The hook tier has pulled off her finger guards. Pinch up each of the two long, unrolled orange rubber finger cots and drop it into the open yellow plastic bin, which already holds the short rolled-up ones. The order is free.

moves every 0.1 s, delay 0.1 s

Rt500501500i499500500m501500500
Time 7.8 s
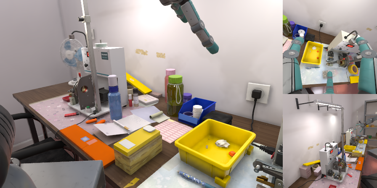C519 R540492352573555541548502412142t500418647i571541647m429541647e429433290

R496505506498497499500t500512500i490494500m510494500
R488513515496492498500
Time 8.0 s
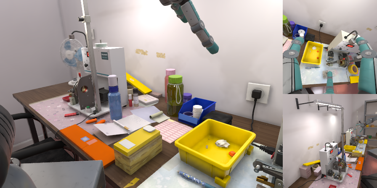C519 R540492352573555541548502412142t500421647i568540647m432539647e429433290

R479521526493486497500t500511499i491495499m509495499
R474527532492483496500t500507499i491495499m509495499
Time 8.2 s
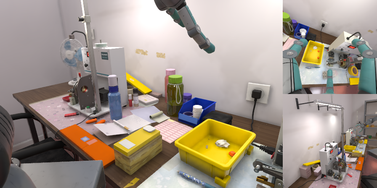C519 R537494355571555543553499415126t500429647i561535647m439535647e430432289

R471529536492481496500t500506500i490495500m510495500
R469530538492480496500t500505500i490494500m510494500
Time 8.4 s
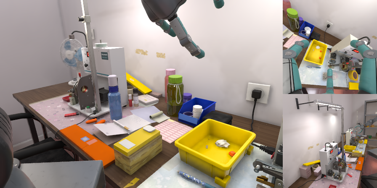C519 R531501363567556549564491423113t500434646i555532646m445532646e433432289

R468530539492479496500t500505500i489494500m511494500
R467531538492478496500t500507500i490494500m510494500
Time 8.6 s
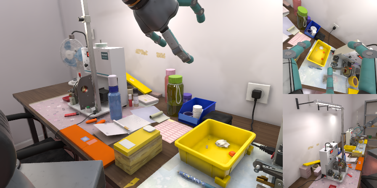C519 R527505368563557553570487430105t500436647i551530647m449530647e434432290

R466531538493478497500t500508500i491495500m509495500
R465530538493478497500t500509500i496497500m504497500
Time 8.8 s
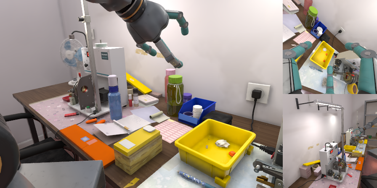C519 R520512376556558559580480444090t500442647i544525647m456525647e439431293

R465531539494478498500t500509500i497498500m503498500
R465531538494478498500t500509500
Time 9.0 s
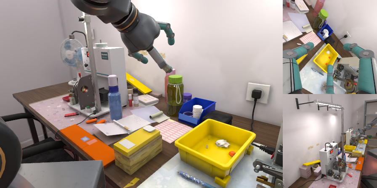C519 R515516381551559562585477453085t500446647i542524647m458524647e441431294

R464531538494478498500t500498500i496498500m504498500
R464531537494477498500t500501500i494497499m506497499
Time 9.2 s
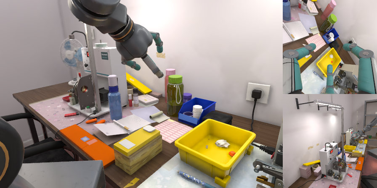C519 R507523390541562567591474469079t500451647i541523647m459523647e447431301

R464531537494477498500t500502500i497499500m503499500
R463531537494477499500t500506500i497498500m503498500
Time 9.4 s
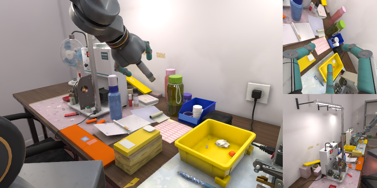C519 R502527395534564569594472479076t500449647i538522646m462522646e449431304

R462531537495478499500t500501500i501500500m499500500
R462532536495478499500t500501500i503501500m497501500
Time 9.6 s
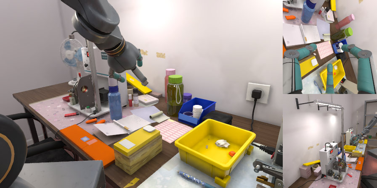C519 R495533402525566571595470493072t500453647i537522646m463522646e452432311

R462533536495478499500
R461533536495477499500t500501500
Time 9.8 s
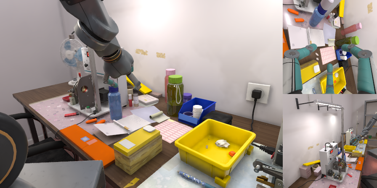C519 R488539409517568571595469507075t500453647i538522646m462522646e455434318

R460533536495477499500
R460534536495478499500
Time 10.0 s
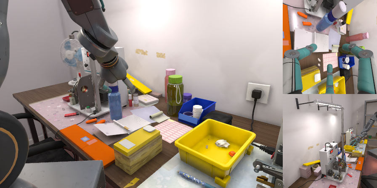C519 R479546417505571570592469525076t500453647i540523646m460523646e458437331

R460535536495478498500
R459536535495478498500
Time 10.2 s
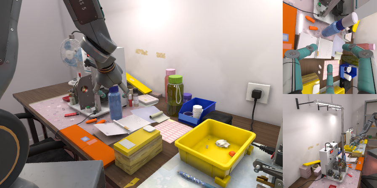C519 R473551422499573568589469535076t500453647i540523646m460523646e459439335

R459536534495478498500
R459537533495479497500
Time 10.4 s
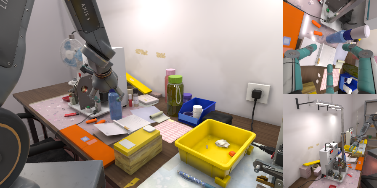C519 R464560430489576564581469551076t500453647i540523646m460523646e459446348

R459537533496480497500
R458538533496480497500
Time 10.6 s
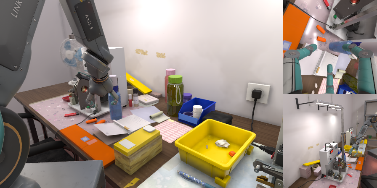C519 R456567436482578560573469561076t500453647i540523646m460523646e458451357

R459538532497480497500
R460538531497480496500
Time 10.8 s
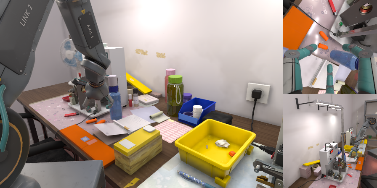C519 R448574442477580555564470571076t500453647i540523646m460523646e456457365

R464533527498483497500
R471527523499486497500
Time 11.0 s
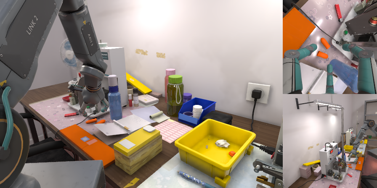C519 R443579446473581552556470577076t500453647i540523646m460523646e455461368

R482517515499491498500
R491508507
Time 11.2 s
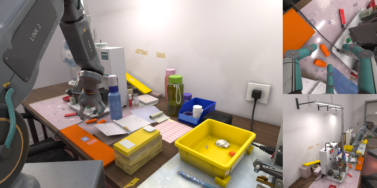C519 R437585450471583548548469582076t500453647i540523646m460523646e452468375

hold
hold
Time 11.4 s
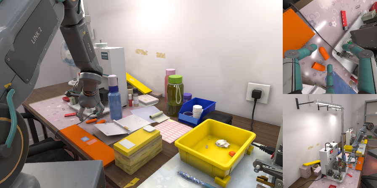C519 R436586451470583547547470583076t500453647i540523646m460523646e451469376

hold
hold
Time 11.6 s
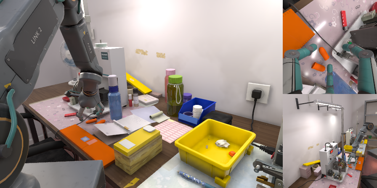C519 R436586451470583547547470583076t500453647i540523646m460523646e451469376

hold
R501498499
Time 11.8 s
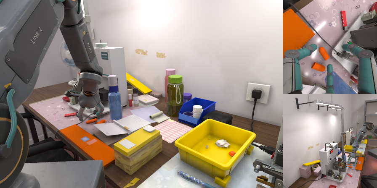C519 R436586451470583547547470583076t500453647i540523646m460523646e451469376

hold
R501498498
hold
